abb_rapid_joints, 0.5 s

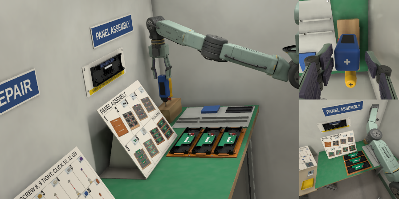R joints -18 112 92 45 73 104 59, 875 -65 224, 0 1 -100, 100 4 1, 56. Torso joints 600. Base. Camera -59 1842 694, 45 -85 -27, -89 -44 -13
MoveAbsJ [-17.9,112.4,92.2,44.9,73.1,104.3,59.1], vmax, fine, tool0;
g_MoveTo 55.7;
Set_torso [600.0];
Set_base [0.0,0.0,0.0];

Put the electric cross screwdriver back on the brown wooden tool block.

MoveAbsJ [-27.5,117.9,86.5,59.8,67.9,106.7,51.4], vmax, fine, tool0;
